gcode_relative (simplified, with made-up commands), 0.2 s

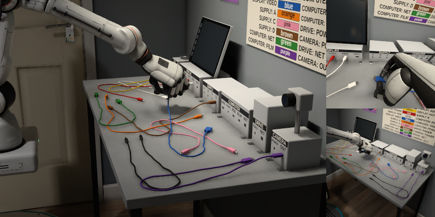R 681 -43 844, 15 39 -91, 92 -40 -2, 4, tips 25 48 154, 25 84 156, 9 64 89, -14 61 79, -31 60 72. Base. Camera 263 -1632 1327, 23 92 -31, 97 -24 -1

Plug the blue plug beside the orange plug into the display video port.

G91 G1 X-3.7 Y26.6 Z-0.1 A-0.1 B0.0 C-4.5 S0.0
